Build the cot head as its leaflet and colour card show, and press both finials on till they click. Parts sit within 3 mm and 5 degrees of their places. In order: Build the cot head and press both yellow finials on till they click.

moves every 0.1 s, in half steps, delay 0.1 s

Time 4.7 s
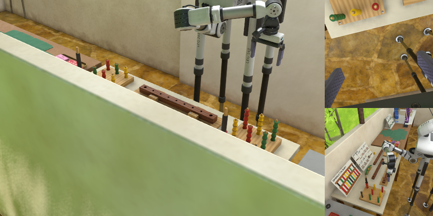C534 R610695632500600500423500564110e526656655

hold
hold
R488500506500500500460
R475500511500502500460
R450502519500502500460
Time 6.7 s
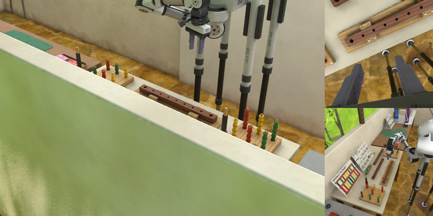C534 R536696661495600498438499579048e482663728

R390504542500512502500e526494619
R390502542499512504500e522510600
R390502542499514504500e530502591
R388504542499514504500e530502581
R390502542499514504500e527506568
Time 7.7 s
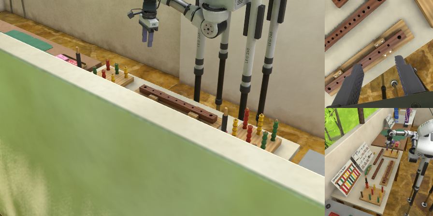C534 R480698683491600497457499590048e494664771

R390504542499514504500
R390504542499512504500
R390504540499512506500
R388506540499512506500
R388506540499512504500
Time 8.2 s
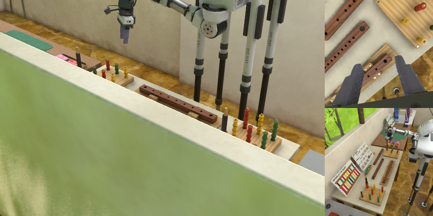C534 R453699694488599498467499594048e494668774

R388506540497512503500
R388506540497512503500
R388508540499512504500
R388510540499512504500
R389510538499512504500
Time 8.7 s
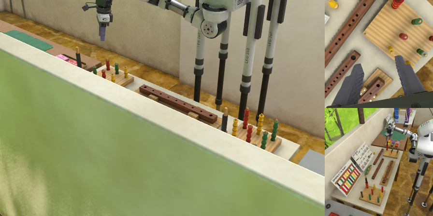C534 R425701706486599497477499597048e491670770

R390514538499510504500
R393518537499510504500
R404530531499510504500
R423536523499510504500
R452538511499508504500
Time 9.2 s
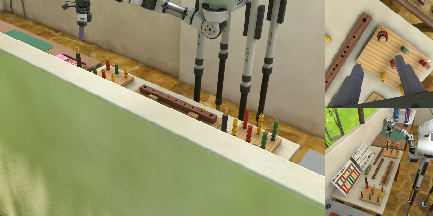C534 R398705716485599498487500599048e484672757

R479530503
R495518497
R499506496
hold
hold
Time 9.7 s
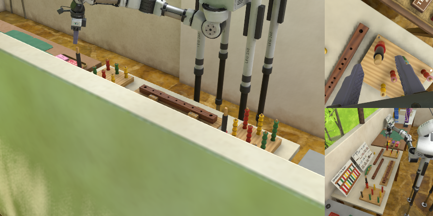C534 R392711718483599498490500600048e483675754

hold
hold
R500500498
hold
R500500498
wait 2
R503516497
R503536497502500499500
R502562499
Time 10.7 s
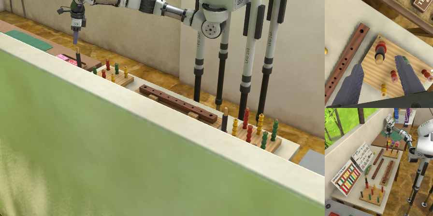C534 R392712717483598498490500600048e483676754

R500576500
R500584500
R500580500
R500564500
R500544500
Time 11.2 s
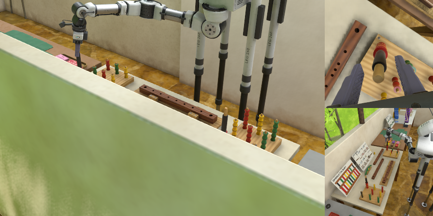C534 R393730717484599499490499599048e482684757

R500522500
hold
R500500500
R500500500500500500460
R500500500500500500460
R500500500500500500460
hold
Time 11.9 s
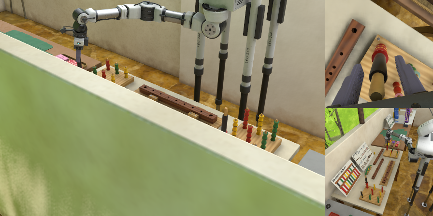C534 R393736717483599499490499599048e482687758

R500500500500500500460
R500500500500500500470
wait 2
R500498500
R500488500
R500476500
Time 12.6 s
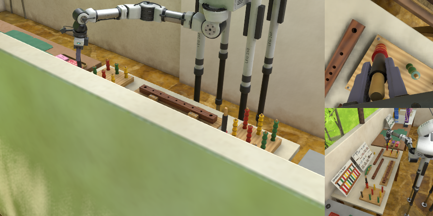C534 R393736717483599499490499599021e482687758

R502452499
R507436497
R522430493
R544440486
R571450477
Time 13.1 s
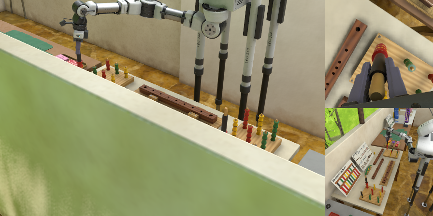C534 R394724716483599499490499600021e483681758

R591460470
R602466466
R605472465
R606474467e525490541
R609476472e526492539
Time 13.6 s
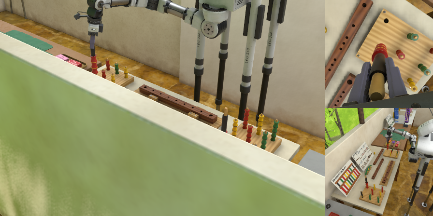C534 R416714709482598499490499600021e490676771

R610478476
R611478481
R612480485
R611482489
R613484491
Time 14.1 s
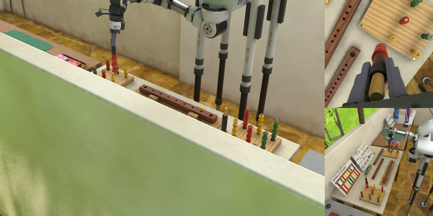C534 R443708704482598499490499600021e497673780

R612486493
R610492495
R603498497
R582512499
R558526497
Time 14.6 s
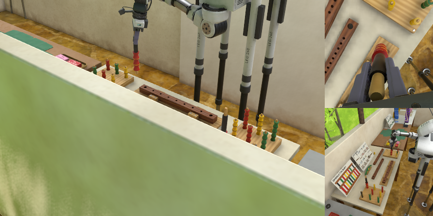C534 R470706702482598499490499600021e504670787

R530532497
R513528499
R502518500
hold
hold
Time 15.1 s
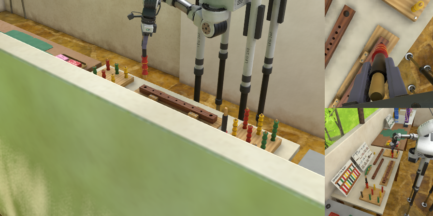C534 R478712702483599499490499600021e505673789

hold
R500514500
R498530500
R498546500
R500550502
R500546502
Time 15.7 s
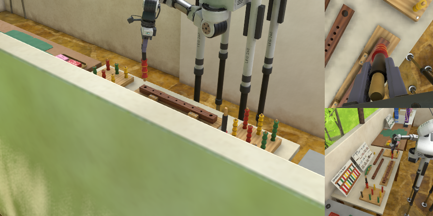C534 R478717702483599499490499600021e505675790

R500536500
R500528500
R500522500
R500520500
R500520500
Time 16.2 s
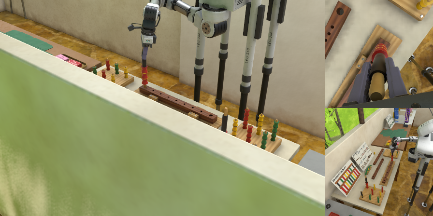C534 R478726702483599499490499599021e504680790

R500522500
R500522500
R500518500
R500512500
R500508500
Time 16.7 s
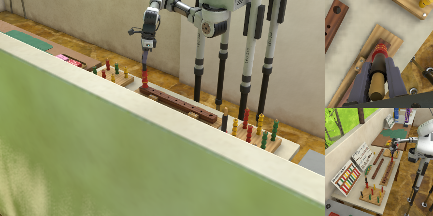C534 R478732702483599499490499600021e504682791

hold
hold
R500500500
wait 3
R500500500500500500527
hold
hold
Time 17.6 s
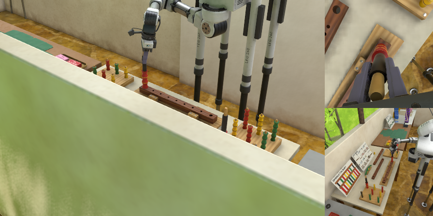C534 R478732702483599499490499600021e504683791

hold
hold
hold
hold
R500492500
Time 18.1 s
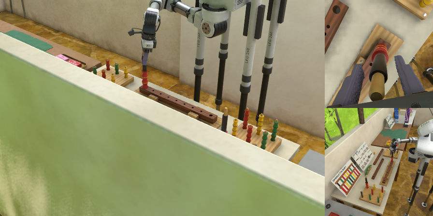C534 R478732702483599499490499600048e504683791

R500480500
R500456500
R500430498
R505416495500498500500
R511416488500496500500
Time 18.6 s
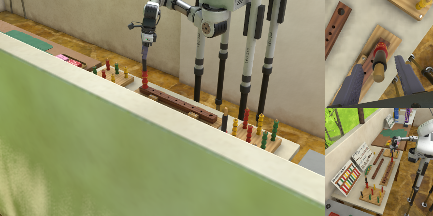C534 R478722702483599499490500600048e505678790

R528428469500492500500
R546440445500490500500
R561458424500488500500
R568472411500488500500
R567486405500486498500
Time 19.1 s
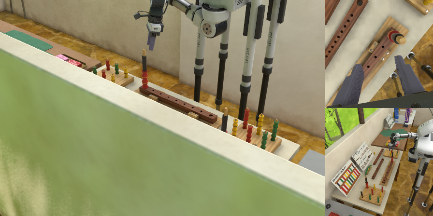C534 R488706690483598497482499598048e500667782

R568492403500486498500
R566496402500488500500
R566498400500488500500e462470389
R564500400498486500500e459494377
R564500400498486500500e467498375
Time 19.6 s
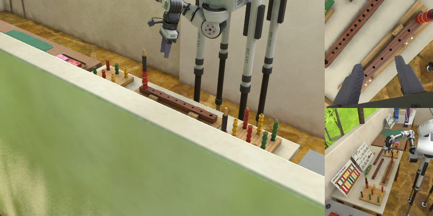C534 R505704665483598496472499596048e490657756

R564500402498486500500e481490377
R566498402500486500500e485504371
R566498402500486500500e489512370
R566502402498486500500
R566500402498486500500
